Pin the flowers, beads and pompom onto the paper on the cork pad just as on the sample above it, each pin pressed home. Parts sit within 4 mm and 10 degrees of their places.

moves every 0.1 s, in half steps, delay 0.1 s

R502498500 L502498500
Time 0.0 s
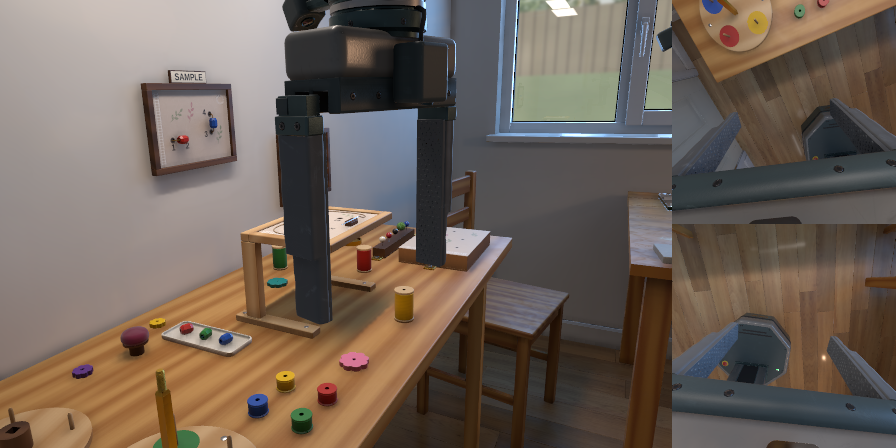C514 R622535404500600500568500573128e698480441 L506533336500600500568500573128e534480257

B502499500
B506497500
R502500500 L502498500 B513494499
B520491499
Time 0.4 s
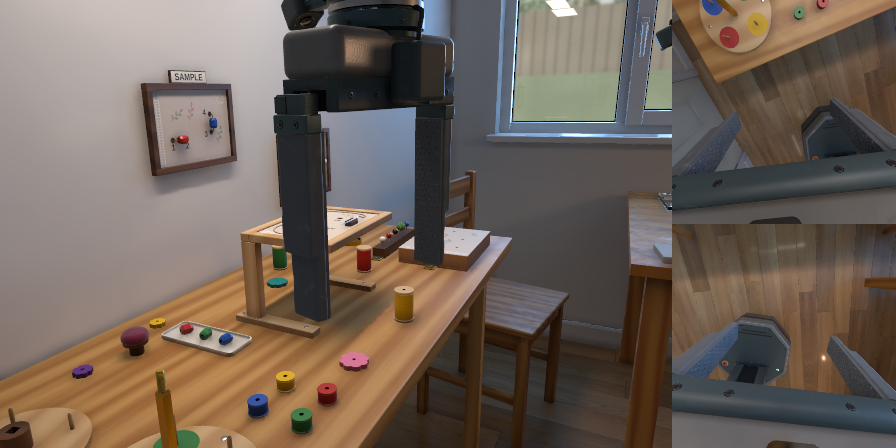C514 R622535404500600500568500573128e697480441 L506533337500600500568500573128e533480258

B526487498
B532484498
B537481497
B542480497
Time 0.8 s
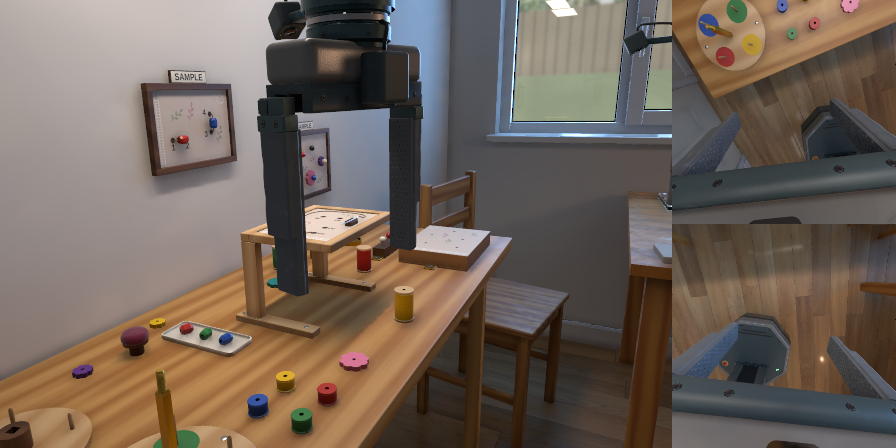C514 R618535417500600500569500573128e694480452 L501533350500600500569500573128e529480269

B547477497
B551475497
B555473497
B557473496
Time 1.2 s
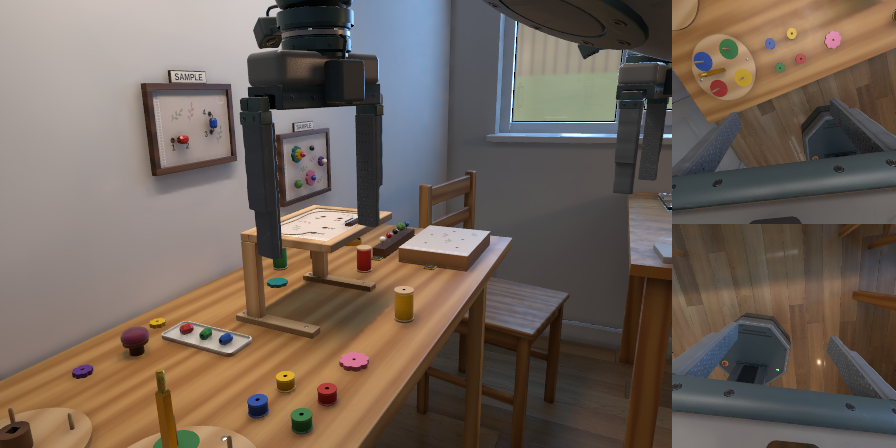C514 R611535438500600500569500572128e688480471 L494533372500600500569500572128e522480290

B559472496
B560471496
B561470497
B561470496
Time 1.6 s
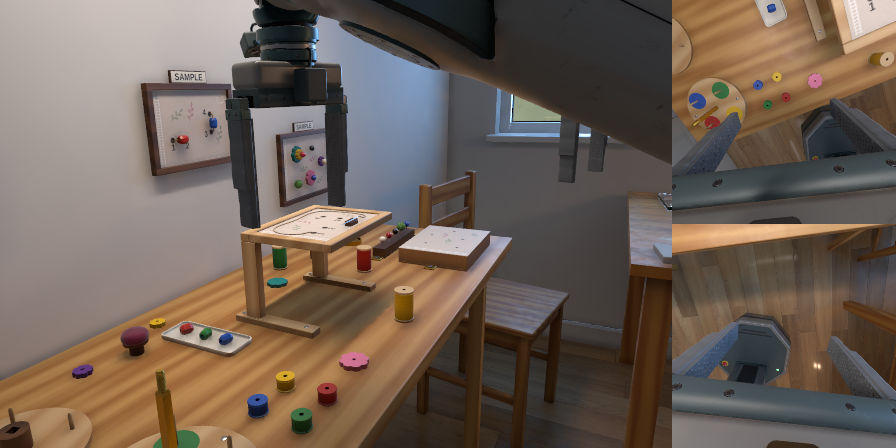C514 R603535464500600500570500571128e680480496 L485533400500600500570500571128e512480316

B560471496
B558472496
B556473497
B553474497
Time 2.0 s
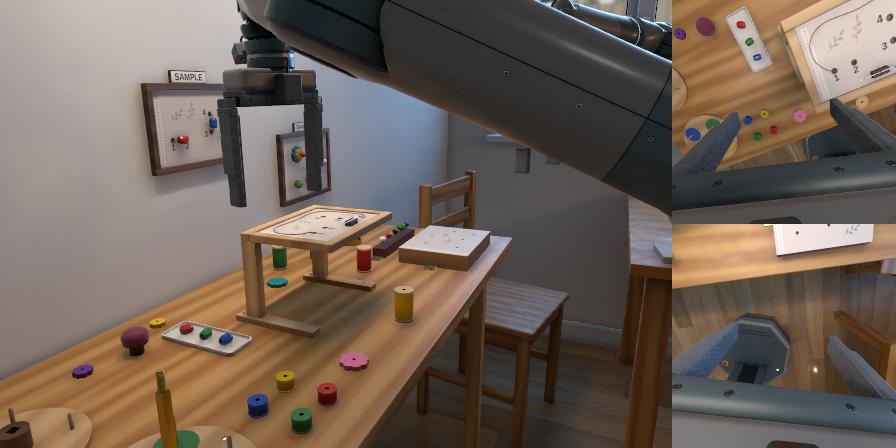C514 R595535491500600500571500570128e673480522 L476533428500600500571500571128e503480344

B549476497
B545478497
B540480497
B535483497
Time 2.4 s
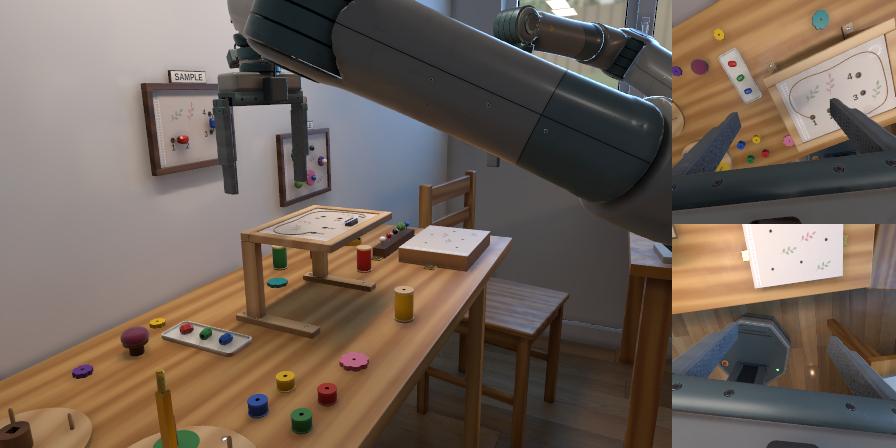C514 R589535513500600500572500570128e667480544 L470533450500600500571500570128e495480367

B529486498
B523489499
B516492499
B510495499
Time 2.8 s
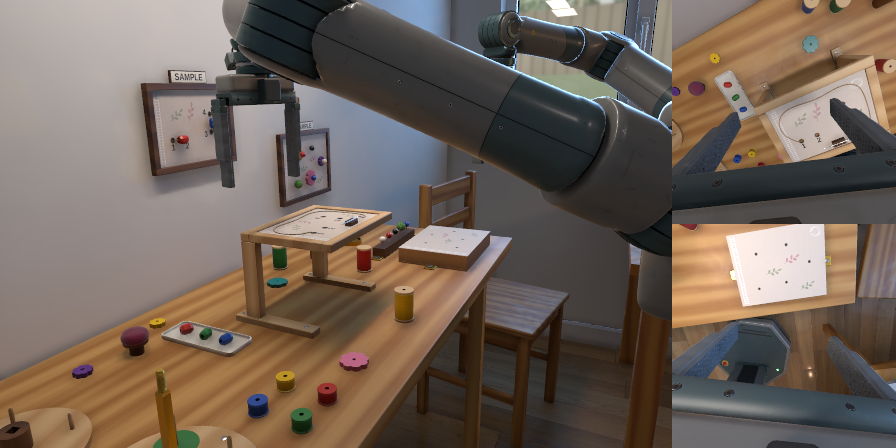C514 R586535524500600500572500570128e663480557 L466533462500600500572500570128e490480381

hold
hold
hold
hold
